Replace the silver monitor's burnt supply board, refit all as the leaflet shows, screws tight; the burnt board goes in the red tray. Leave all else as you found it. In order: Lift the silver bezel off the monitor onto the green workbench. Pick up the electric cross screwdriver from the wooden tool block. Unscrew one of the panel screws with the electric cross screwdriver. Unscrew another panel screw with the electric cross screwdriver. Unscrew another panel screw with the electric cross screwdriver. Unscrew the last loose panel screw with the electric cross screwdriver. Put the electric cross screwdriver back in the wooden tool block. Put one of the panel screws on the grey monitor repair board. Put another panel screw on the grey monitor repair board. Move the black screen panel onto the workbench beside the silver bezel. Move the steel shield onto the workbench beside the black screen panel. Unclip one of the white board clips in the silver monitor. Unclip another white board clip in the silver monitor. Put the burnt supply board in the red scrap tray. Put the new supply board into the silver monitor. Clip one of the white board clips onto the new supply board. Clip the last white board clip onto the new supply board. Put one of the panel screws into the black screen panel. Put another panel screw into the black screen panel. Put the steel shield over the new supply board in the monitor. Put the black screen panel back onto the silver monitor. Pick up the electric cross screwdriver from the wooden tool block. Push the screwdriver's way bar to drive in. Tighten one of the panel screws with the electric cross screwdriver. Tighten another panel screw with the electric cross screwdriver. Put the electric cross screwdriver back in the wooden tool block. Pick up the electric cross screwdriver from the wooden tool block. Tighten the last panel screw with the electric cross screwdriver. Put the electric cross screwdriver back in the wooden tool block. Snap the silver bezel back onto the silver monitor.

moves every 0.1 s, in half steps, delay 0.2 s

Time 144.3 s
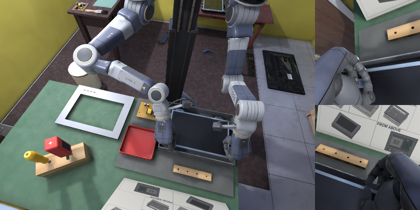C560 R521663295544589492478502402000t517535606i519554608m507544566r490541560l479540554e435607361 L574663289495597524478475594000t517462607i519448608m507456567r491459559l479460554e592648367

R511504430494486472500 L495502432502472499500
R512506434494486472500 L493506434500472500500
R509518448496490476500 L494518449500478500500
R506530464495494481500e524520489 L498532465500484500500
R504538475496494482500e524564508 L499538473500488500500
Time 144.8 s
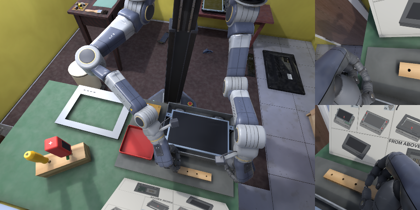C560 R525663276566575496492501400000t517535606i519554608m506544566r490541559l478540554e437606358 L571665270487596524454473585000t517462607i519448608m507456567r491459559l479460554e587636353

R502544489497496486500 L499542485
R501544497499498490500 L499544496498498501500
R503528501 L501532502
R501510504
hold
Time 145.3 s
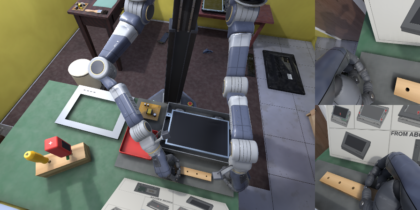C560 R526673271576565497496501400000t517535606i519554608m506544566r490541559l478540554e444621361 L571675264485596524448472581000t517462607i519448608m507456567r491459559l479460554e584632350

hold
hold
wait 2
R501498504
hold
hold
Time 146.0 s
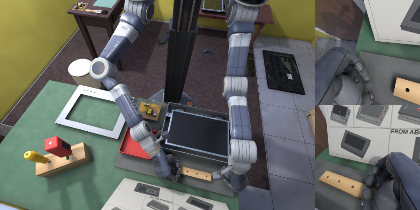C560 R526674271575566497496500400000t517535606i519554608m506544566r490541559l478540554e444622361 L571676264485596523448472581000t517462607i519448608m507456567r491459559l479460554e584633350

R501500502
hold
R501502502499500498500 L501502502t501496497i501503498
R501508504498500494500 L501508502
R501512504499500492500 L501510502
R499510504500500494500 L501512502
R499508504500500494500 L501508502
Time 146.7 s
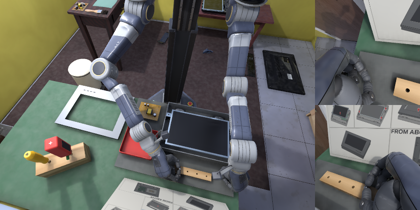C560 R526674271577564497496500400000t517535606i519554608m506544566r490541559l478540554e445624362 L571677264485596523448472581000t518462607i519448608m507456567r491459559l479460554e584633350

L501504502
R501502502500500500500
hold
Rt500503499i500498499
Rm500500501l500500501
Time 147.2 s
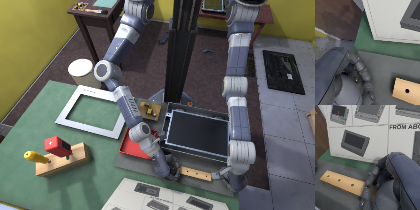C560 R526675271579561497496500400000t517535606i519554608m506544566r490541559l479540553e446629365 L571678264485596523448472581000t518462606i520447608m507456567r491459559l479460554e584633350

R501500504499500504500
R501500504500500506500
R501500502500500506500r499500501
R503500503500500506500
R503500503500500506500m500500501 L501502504
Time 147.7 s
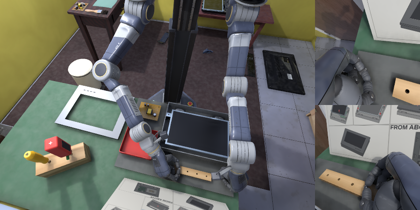C560 R526676272577564497496500400000t517535606i519554608m507544567r490541559l479540554e445626363 L571678264485596523448472581000t518462606i520447608m507456567r491459559l479460554e584633350

R501500504500500506500
R501500502500500506500e500470481
R501500502501500508500e500468481
R501500502501500508500e501474485
R503500503500500506500e502482489
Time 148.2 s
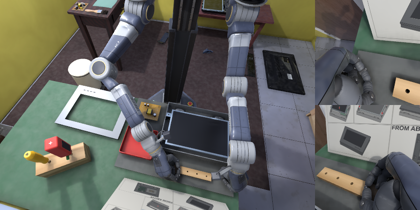C560 R526676272573568497496500400000t517535606i519554608m507544568r490541560l478540554e444620360 L571678264485596523448472581000t518462606i520447608m507456567r491459559l479460554e584633351

Re504492492
Rm500500499
Rr500500499
hold
Lt501498499i500502499
R501502502t501503498 Lt500500501i500501500
